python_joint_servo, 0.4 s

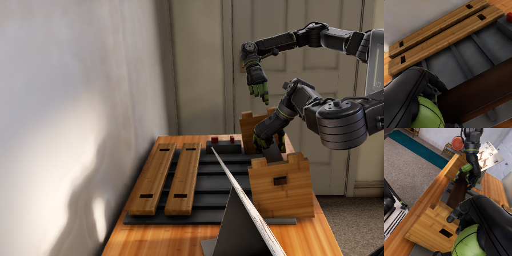R joints 110 73 -119 87 141 -83 -80, 386 -356 213, -19 12 -97, 4 99 12, 35, tips 15 12 125, 15 81 126, 6 43 74, -10 41 66, -22 40 59. L joints 76 19 -89 111 -133 80 -84, 424 -54 135, -15 -22 -96, -99 5 14, 32, tips 15 -14 124, 15 -78 125, 6 -45 63, -10 -43 56, -22 -42 51. Torso joints 451. Base. Camera 625 1031 599, 4 -94 -33, -100 -2 -6
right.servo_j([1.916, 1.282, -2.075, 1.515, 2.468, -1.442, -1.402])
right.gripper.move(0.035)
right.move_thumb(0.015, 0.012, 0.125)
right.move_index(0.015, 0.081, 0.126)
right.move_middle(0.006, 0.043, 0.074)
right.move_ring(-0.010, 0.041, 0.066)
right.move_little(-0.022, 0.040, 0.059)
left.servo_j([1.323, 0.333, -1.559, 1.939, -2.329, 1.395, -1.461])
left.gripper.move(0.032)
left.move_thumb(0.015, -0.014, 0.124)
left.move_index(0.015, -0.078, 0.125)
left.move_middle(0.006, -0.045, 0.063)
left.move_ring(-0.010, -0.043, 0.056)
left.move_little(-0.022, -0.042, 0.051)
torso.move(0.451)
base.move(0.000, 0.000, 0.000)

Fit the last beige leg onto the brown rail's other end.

right.servo_j([1.895, 1.447, -2.096, 1.668, 2.270, -1.023, -0.602])
right.move_little(-0.021, 0.039, 0.060)
left.servo_j([1.324, 0.335, -1.558, 1.940, -2.327, 1.396, -1.461])
left.gripper.move(0.017)
left.move_thumb(0.016, -0.027, 0.123)
left.move_index(0.016, -0.064, 0.124)
left.move_middle(0.006, -0.045, 0.064)
left.move_ring(-0.011, -0.042, 0.056)
